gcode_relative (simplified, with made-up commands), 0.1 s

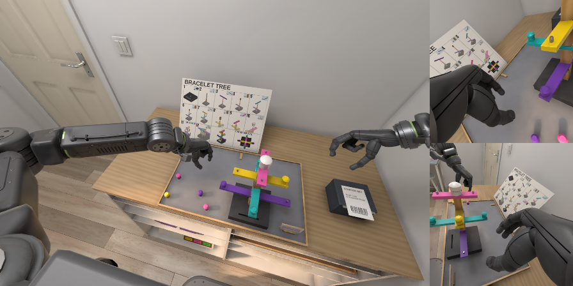R 493 -239 298, -38 32 -87, 65 76 0, 41, tips 12 12 104, 20 66 105, 6 66 105, -8 34 55, -18 33 50. L 462 143 192, -10 -21 -97, -89 45 0, 19, tips 12 -18 104, 13 -61 106, 5 -37 62, -8 -34 55, -18 -33 50. Base. Camera 130 20 674, 65 17 -74, 26 -97 0

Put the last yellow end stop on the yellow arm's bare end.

T1 G91 G1 X0.0 Y0.0 Z0.0 A0.0 B0.0 C0.0 S41.1
T2 G91 G1 X-9.3 Y20.2 Z-14.3 A-0.1 B-0.1 C3.6 S18.7
